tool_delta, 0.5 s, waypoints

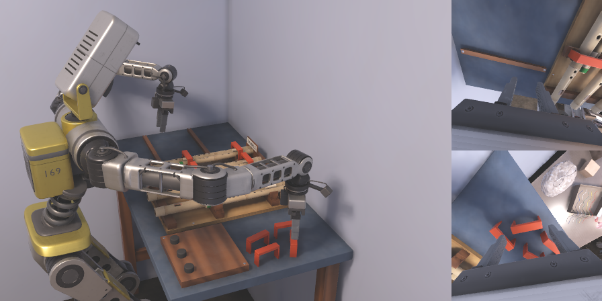R 200 900 1279, 0 100 0, -8 0 -100, 87. L -251 841 1854, -16 98 -6, 37 0 -93, 40. Base. Camera 988, 0 45 89, 100 0 0

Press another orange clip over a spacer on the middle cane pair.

R500500514500500501500 L500500500500500501500 B500500500
